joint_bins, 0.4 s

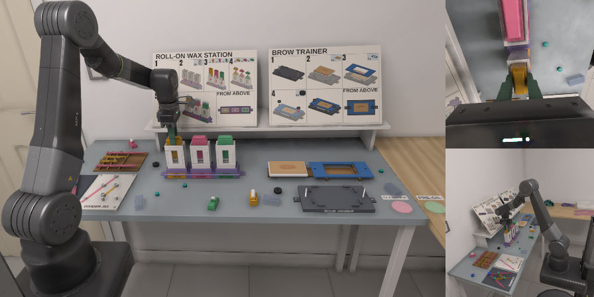R joints 14 38 80 0 62 77, 553 -186 1001, 0 0 -100, -100 1 0, 25. Torso joints 485. Base. Camera -442 -462 1504, 87 8 -48, 7 -100 -5

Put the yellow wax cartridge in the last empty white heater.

128 128 127 128 129 128 88 128 128 128 128
